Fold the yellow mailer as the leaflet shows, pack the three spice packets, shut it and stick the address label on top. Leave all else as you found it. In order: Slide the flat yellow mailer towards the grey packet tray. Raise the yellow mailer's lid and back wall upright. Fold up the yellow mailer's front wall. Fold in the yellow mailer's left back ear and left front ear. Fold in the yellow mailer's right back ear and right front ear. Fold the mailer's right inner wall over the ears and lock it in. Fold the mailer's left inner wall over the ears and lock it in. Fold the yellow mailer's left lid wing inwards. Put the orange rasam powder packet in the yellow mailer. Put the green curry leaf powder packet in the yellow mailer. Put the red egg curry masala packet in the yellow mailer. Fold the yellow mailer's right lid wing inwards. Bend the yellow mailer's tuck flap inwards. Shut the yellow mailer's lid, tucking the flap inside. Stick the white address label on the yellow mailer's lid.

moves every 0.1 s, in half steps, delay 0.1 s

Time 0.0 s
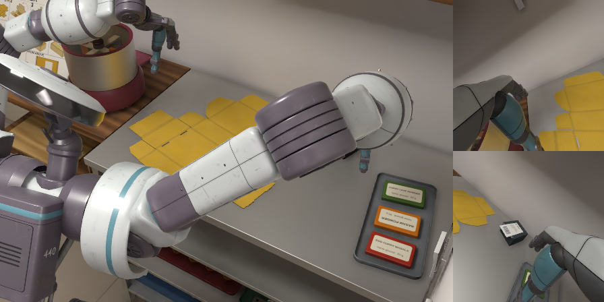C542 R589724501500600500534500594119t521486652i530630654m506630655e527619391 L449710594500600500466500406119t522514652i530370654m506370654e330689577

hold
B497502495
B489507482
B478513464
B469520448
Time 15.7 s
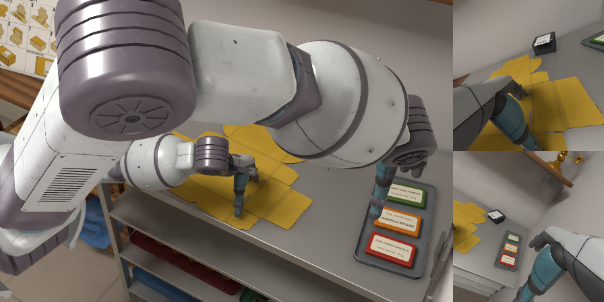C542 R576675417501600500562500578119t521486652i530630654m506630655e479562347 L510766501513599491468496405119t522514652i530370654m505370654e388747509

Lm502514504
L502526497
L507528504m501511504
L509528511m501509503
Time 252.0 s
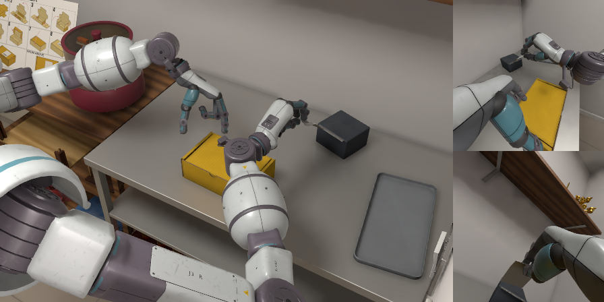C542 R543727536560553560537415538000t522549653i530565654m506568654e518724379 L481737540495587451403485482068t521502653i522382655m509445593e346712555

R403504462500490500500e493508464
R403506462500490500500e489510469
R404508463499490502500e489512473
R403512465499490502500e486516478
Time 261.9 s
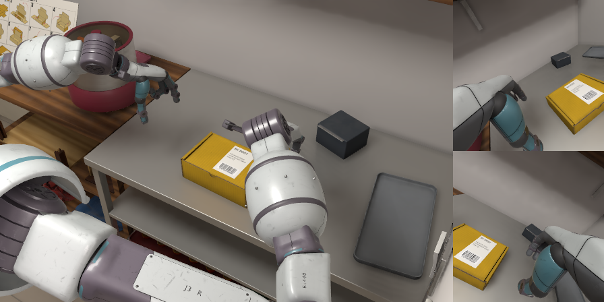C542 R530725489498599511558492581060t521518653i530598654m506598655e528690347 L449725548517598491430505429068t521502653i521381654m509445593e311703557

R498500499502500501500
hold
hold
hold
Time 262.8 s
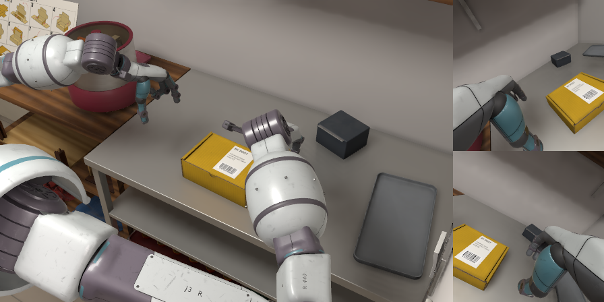C542 R530725489497599512558492581060t521518653i530598654m506598655e527690346 L449725548516598491430505429068t521502653i521381654m509445593e312703557

hold
hold
hold
hold
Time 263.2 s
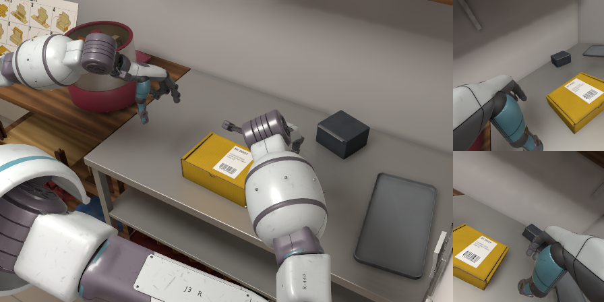C542 R530725489497599512558492581060t521518653i530598654m506598655e527690346 L449725548516598491430505429068t521502653i521381654m509445593e312703557

hold
hold
hold
hold
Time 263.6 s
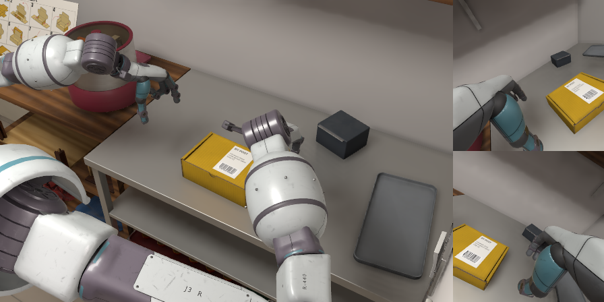C542 R530725489497599512558492581060t521518653i530598654m506598655e527690346 L449725548516598491430505429068t521502653i521381654m509445593e312703557

done
